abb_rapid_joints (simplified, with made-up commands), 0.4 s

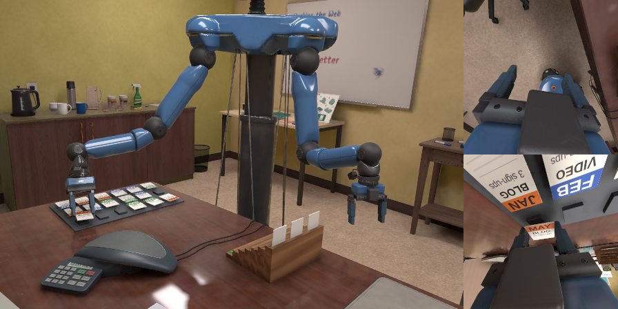R joints 40 31 54 30 -81 90, 573 -482 42, 37 34 -86, -72 69 -4, 53. L joints 42 6 104 0 -104 -20, 384 489 88, 7 7 -99, 38 -93 -4, 94. Torso joints 678. Base. Camera 1621 357 598, -93 -26 -25, -28 96 3
T_ROB_R: MoveAbsJ [39.9,31.2,53.6,30.3,-81.4,89.6], v10, fine, tool0;
T_ROB_R: g_MoveTo 53.2;
T_ROB_L: MoveAbsJ [42.0,6.1,104.0,-0.1,-104.1,-19.9], v10, fine, tool0;
T_ROB_L: g_MoveTo 94.0;
Set_torso [678.2];
Set_base [0.0,0.0,0.0];

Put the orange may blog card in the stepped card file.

T_ROB_R: MoveAbsJ [32.4,14.6,83.2,31.0,-81.3,71.8], v300, fine, tool0;
T_ROB_R: g_MoveTo 48.4;
Set_base [0.0,-0.1,0.0];
